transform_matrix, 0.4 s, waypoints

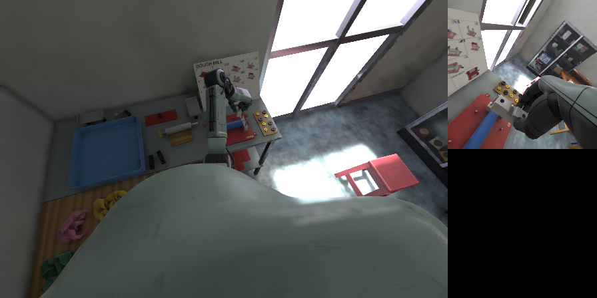R 625 -298 1043, -1 1 -100, -5 -100 -1, 17, tips 20 37 148, 31 74 150, 10 74 149, -13 51 67. Base. Camera 89 -22 1751, 43 -15 -89, -34 -94 0
matrix: 0.999 -0.049 -0.009 0.625 -0.049 -0.999 0.011 -0.298 -0.009 -0.010 -1.000 1.043; gripper: 0.017; thumb: 0.020 0.037 0.148; index: 0.031 0.074 0.150; middle: 0.010 0.074 0.149; ring: -0.013 0.051 0.067
base: 0.000 0.000 0.000

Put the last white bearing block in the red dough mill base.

matrix: 0.999 -0.054 0.000 0.635 -0.054 -0.999 0.007 -0.361 -0.001 -0.007 -1.000 1.007; gripper: 0.002; thumb: 0.026 0.076 0.131; index: 0.027 0.053 0.142; middle: 0.007 0.054 0.140
